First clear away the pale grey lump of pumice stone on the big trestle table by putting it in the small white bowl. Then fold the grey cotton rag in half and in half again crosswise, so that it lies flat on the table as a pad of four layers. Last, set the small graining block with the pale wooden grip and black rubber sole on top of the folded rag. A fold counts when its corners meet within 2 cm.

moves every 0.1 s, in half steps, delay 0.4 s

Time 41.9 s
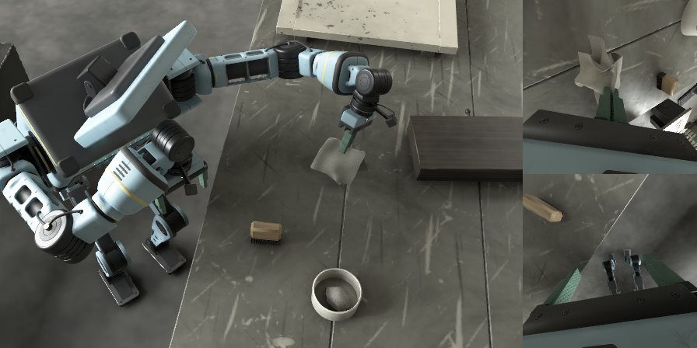C553 R455789446500600500422500437110e398766405 L558808498474592470439461431002e524786567

hold
hold
hold
hold
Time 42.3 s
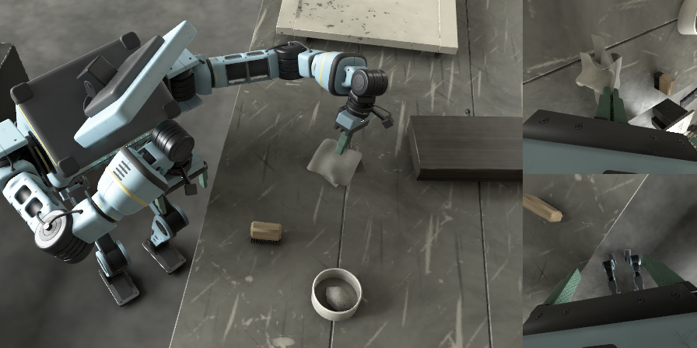C553 R455789446500600500422500437110e398766405 L556805495475593471439462431002e525785566

hold
hold
hold
hold
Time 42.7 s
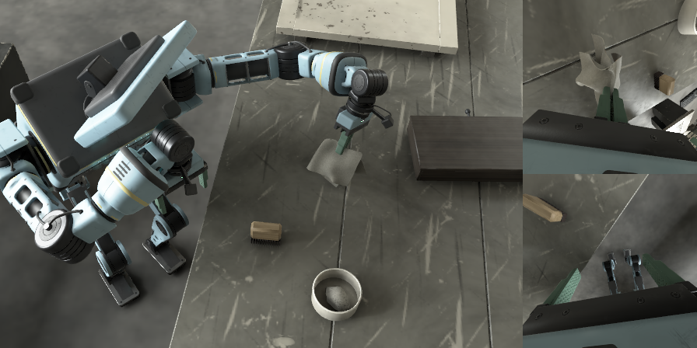C553 R455789446500600500422500437110e398766405 L556806495475593471439462431002e525785566

hold
hold
hold
hold
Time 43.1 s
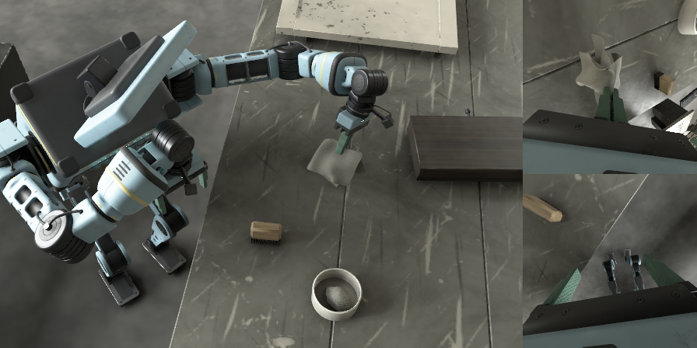C553 R455789446500600500422500437110e398766405 L556806495475593471439462431002e525785566

hold
hold
hold
hold
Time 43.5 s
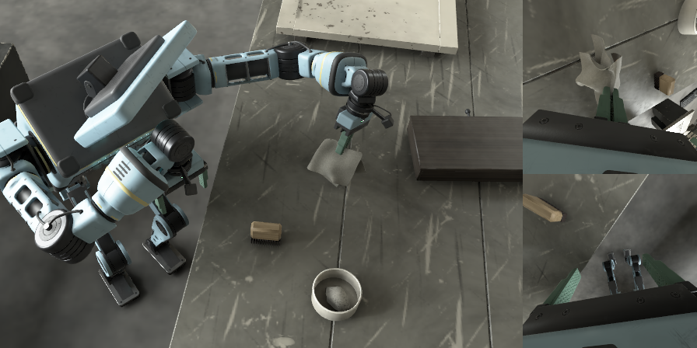C553 R455789446500600500422500437110e398766405 L556806495475593471439462431002e525785566

L480500493493500506500
L459500486485500514500
L446500483480500518500
L439498481477500521500
L435498480475500521500
L435498480473500524500
L435498480473500524500
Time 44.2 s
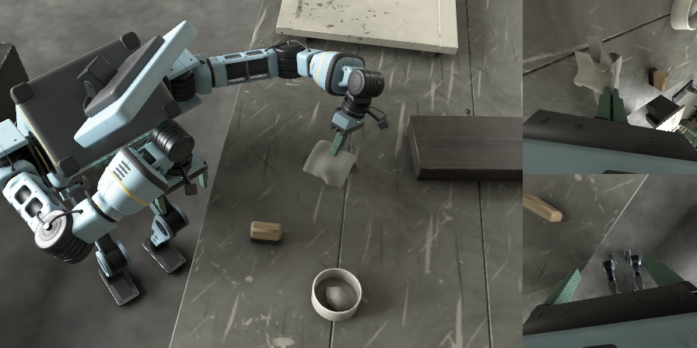C553 R455789446500600500422501437110e398766405 L550806493470589465441454433002e524786568

L435498482475500523500
L435496482475500521500
L437496482475500521500
L446498483477500521500
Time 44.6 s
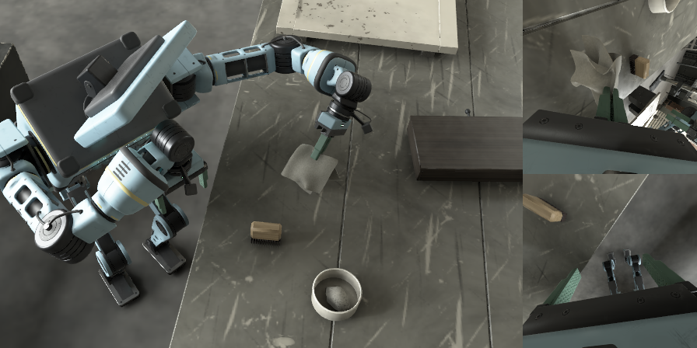C553 R455789446500600500422501437110e398766405 L538806490458577452449437442002e521789577

L457498487482500517500
L475498492490500509500
hold
L500500500498500501500
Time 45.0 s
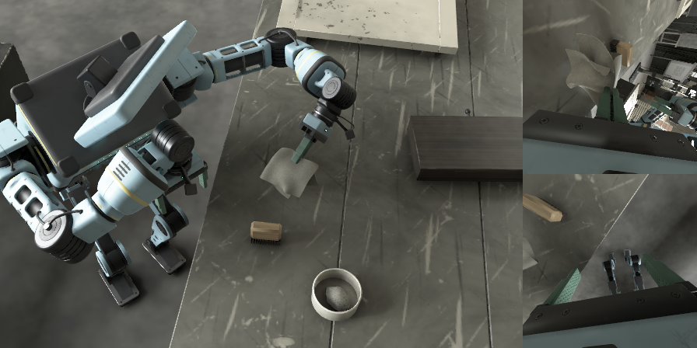C553 R455789446500600500422501437110e398766405 L523805486446558439462418457002e518790585

hold
hold
hold
hold
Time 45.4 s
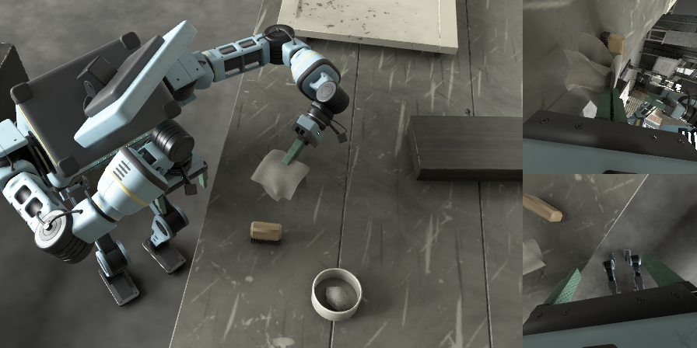C553 R455789446500600500422501437110e398766405 L518805484443550435467414462002e516790589

hold
hold
hold
hold
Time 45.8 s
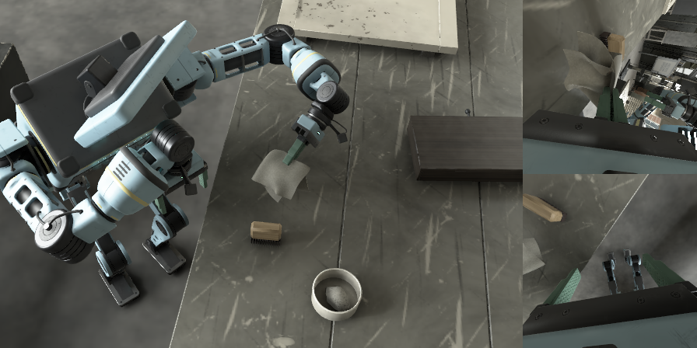C553 R455789446500600500422500437110e398766405 L518805484443550435467413462002e516790589

hold
hold
hold
hold
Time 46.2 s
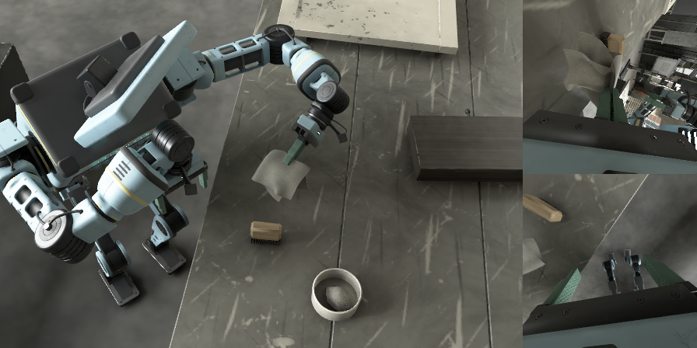C553 R455789446500600500422500437110e398766405 L518805484443550435467413462002e516790589

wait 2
L505518505499500502500
L513536511495500503500
L524540519495500503500
L532532527
L538524533
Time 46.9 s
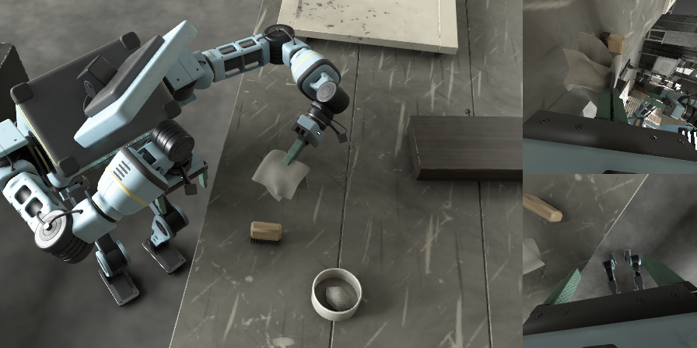C553 R455789446500600500422500437110e398766405 L518805484443550435467413462002e516790589

L543516536
L545516536
L545518536502500499500
L543520536503500497500
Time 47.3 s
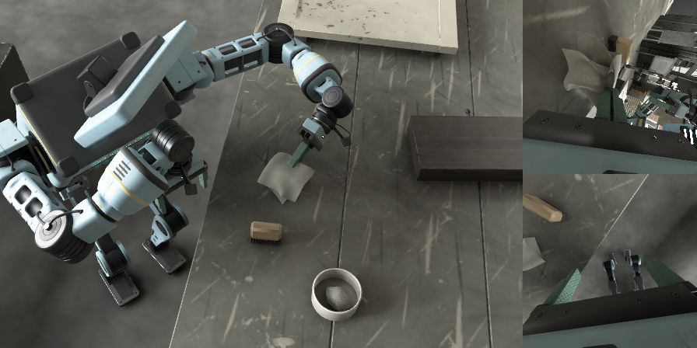C553 R455789446500600500422501437110e398766405 L523812488442547434469412465002e515790591

L543522536503500495500
L540524535507500494500
L537526531509500494500
L534526528510500491500
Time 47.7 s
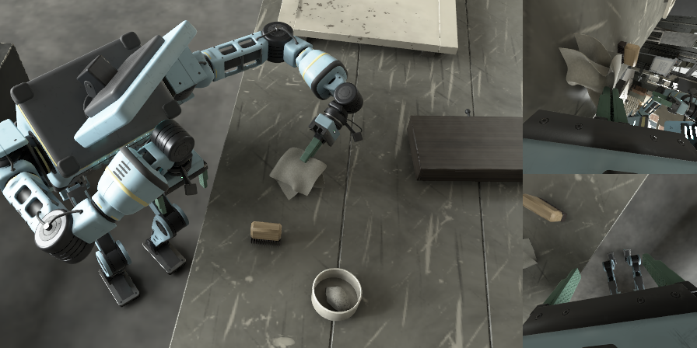C553 R455789446500600500422501437110e398766405 L532816496442548434469412464002e514790591

L530524525508500492500
L518514514
L507506504502500499500
hold
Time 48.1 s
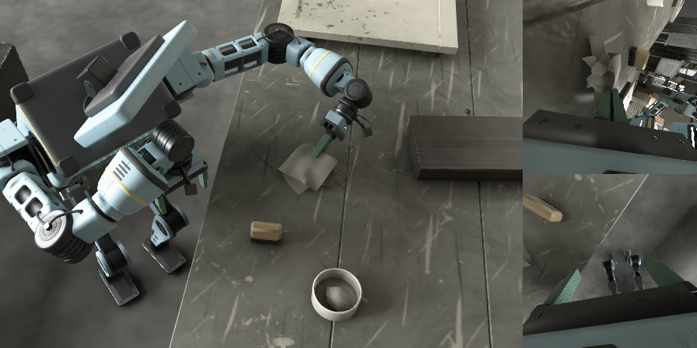C553 R455789446500600500422501437110e398766405 L541821503444553436465415461002e515791591

hold
hold
hold
hold
